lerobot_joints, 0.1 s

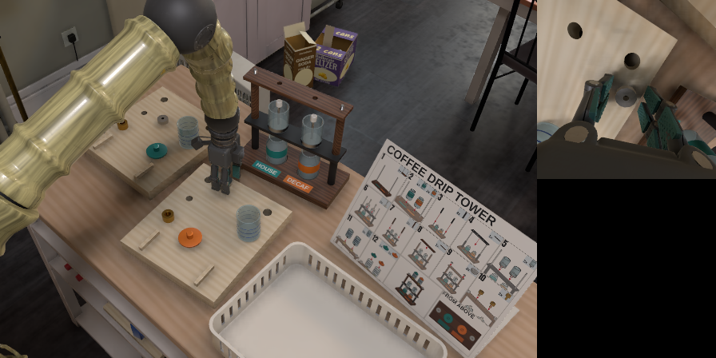R joints 119 24 5 97 -39 -26 -68, 738 -381 916, 0 0 -100, 100 -7 0, 53. Torso joints 817. Base. Camera -210 -840 2089, 63 22 -75, 35 -94 2
{"j1.pos": 119.4, "j2.pos": 23.8, "j3.pos": 5.2, "j4.pos": 96.9, "j5.pos": -39.3, "j6.pos": -26.0, "j7.pos": -68.2, "grip.pos": 47, "t1.pos": 816.5, "forward.pos": 0.0, "left.pos": 0.0, "turn_left.pos": 0.0}

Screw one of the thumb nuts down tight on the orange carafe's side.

{"j1.pos": 119.2, "j2.pos": 23.8, "j3.pos": 5.2, "j4.pos": 96.8, "j5.pos": -39.3, "j6.pos": -25.9, "j7.pos": -68.3, "grip.pos": 18, "t1.pos": 816.6, "forward.pos": 0.0, "left.pos": 0.0, "turn_left.pos": 0.0}
